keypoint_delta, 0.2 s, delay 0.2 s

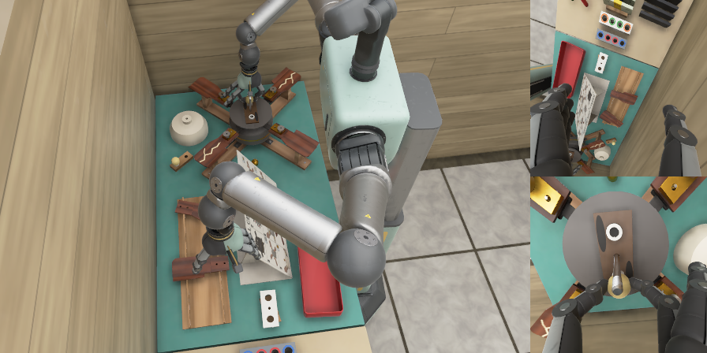R -68 1393 1307, -3 100 0, -99 -3 -13, 25, tips 0 -22 145, 23 97 134, 0 21 146, -23 97 134. L -100 1065 475, 0 100 0, -93 0 -38, 126, tips 0 76 145, 23 -74 147, 0 -74 147, -23 -74 147. Base. Camera 1565, 0 83 56, 100 0 0

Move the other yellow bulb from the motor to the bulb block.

R500486500485500498514501502t500523490i500493505m500467484r500490507 L500500500 B500500500
